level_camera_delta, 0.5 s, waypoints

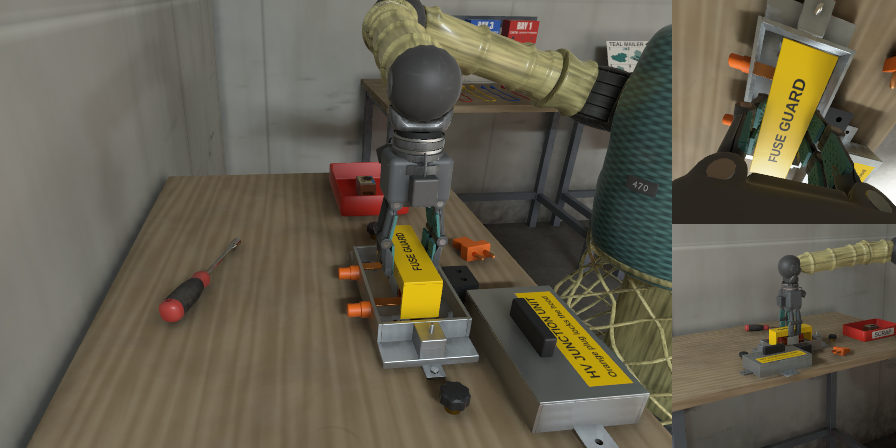R 105 330 579, 0 100 0, 99 0 12, 49. Base. Camera 409, 1 44 90, 100 -2 0

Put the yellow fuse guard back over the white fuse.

R500510500500500500489 B500500500
